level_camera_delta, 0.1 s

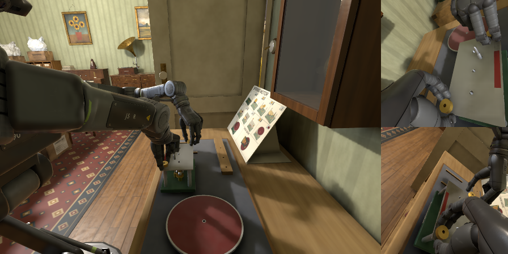R -98 313 520, 1 100 2, 11 -2 99, 26, tips 16 27 124, 24 68 125, 6 69 125, -10 42 57, -22 41 52. L -14 315 690, 1 100 -2, -59 2 80, 28, tips 15 -26 124, 24 -68 125, 6 -69 125, -10 -42 60, -21 -39 54. Base. Camera 431, -1 35 94, 100 3 0

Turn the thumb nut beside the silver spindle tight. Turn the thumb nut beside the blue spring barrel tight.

R500499501501518499501t500498500i499500500m500499501r500500504l501498504 L501498500499532500501t500500500i500499500m500501500r500501503l500500502 B500500500
